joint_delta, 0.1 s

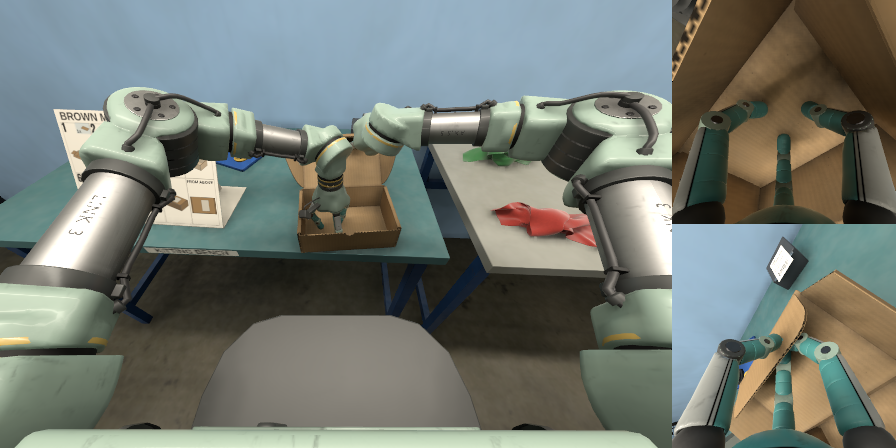R joints 103 24 -105 96 -162 75 66, 710 -77 193, 87 7 -48, -48 -4 -87, 0, tips 0 -11 145, 5 2 145, -4 2 146. L joints 103 9 -116 82 -96 81 124, 530 12 18, 0 -1 -100, 19 98 -1, 44, tips 0 31 147, 26 -15 147, -26 -15 147. Torso joints 256. Base. Head 0 47. Camera 104 0 491, 68 0 -74, 0 -100 0

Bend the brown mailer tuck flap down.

R497498484501485490524530t500523486i472485474m530483472 L492498495499496495502510t500502501i506496502m497497502 B500500500
